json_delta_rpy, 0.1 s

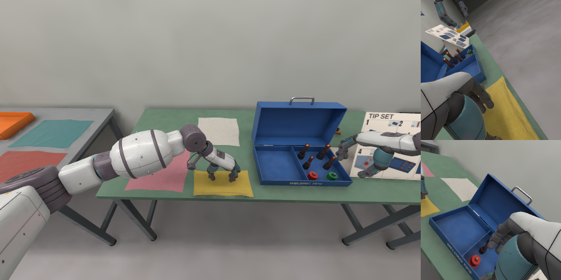R 530 -485 212, 0 0 -100, 95 30 0, 55, tips 21 20 153, 30 95 154, 6 96 155. L 588 -52 40, 1 0 -100, 0 100 0, 60, tips 21 -18 154, 30 -98 154, 6 -98 155. Base. Head 0 44. Camera 198 0 647, 72 0 -69, 0 -100 0

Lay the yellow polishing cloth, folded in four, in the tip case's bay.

{"left": {"position": {"x": 0.1, "y": 0.0, "z": -1.4}}}
